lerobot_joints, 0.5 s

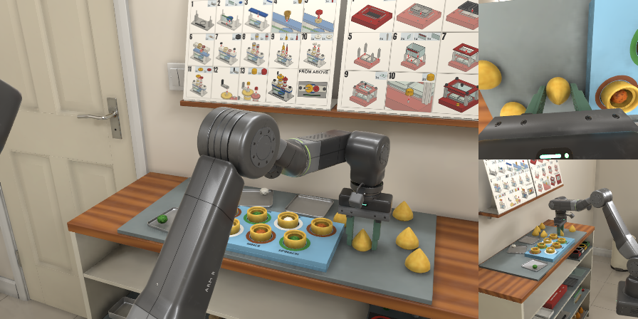R joints 28 47 52 0 82 -16, 588 -349 848, -1 0 -100, 20 98 0, 45. Torso joints 266. Base. Camera -307 -278 1385, 91 22 -35, 22 -98 -4
{"j1.pos": 27.6, "j2.pos": 47.1, "j3.pos": 51.5, "j4.pos": 0.0, "j5.pos": 81.6, "j6.pos": -16.0, "grip.pos": 41, "t1.pos": 266.4, "forward.pos": 0.0, "left.pos": 0.0, "turn_left.pos": 0.0}

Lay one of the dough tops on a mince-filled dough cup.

{"j1.pos": 26.9, "j2.pos": 45.1, "j3.pos": 49.7, "j4.pos": 0.1, "j5.pos": 85.5, "j6.pos": -15.3, "grip.pos": 38, "t1.pos": 266.4, "forward.pos": 0.0, "left.pos": 0.0, "turn_left.pos": 0.0}
